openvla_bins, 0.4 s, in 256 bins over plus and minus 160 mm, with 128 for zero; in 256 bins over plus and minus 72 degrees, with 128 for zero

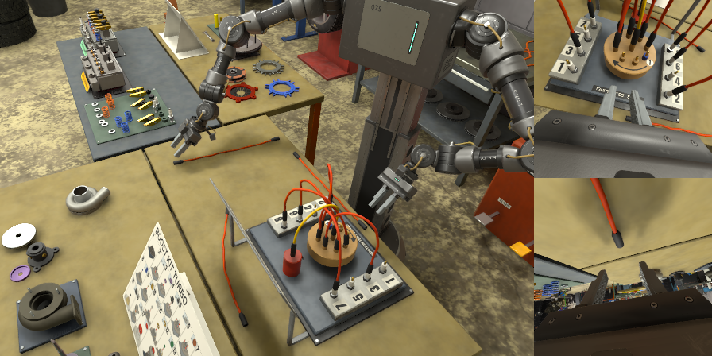R -368 -115 1598, -67 69 28, 38 63 -68, 56. L 347 93 1251, -61 76 20, -52 -58 63, 25. Base. Camera 1876, 2 -74 -68

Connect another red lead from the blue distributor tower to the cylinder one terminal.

128 140 137 128 128 128 81 128 128 128 128 128 128 57 128 128 128
